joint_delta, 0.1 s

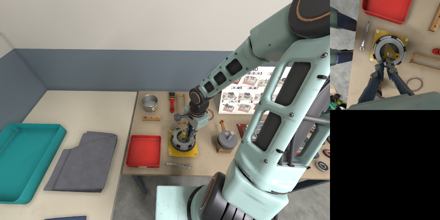R joints 31 28 37 136 -38 27 -82, 361 16 122, 0 0 -100, 86 50 0, 9. Torso joints 402. Base. Camera -4 136 753, 63 1 -77, 2 -100 0

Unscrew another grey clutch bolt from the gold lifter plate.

R455484448506548480653507 B500500500
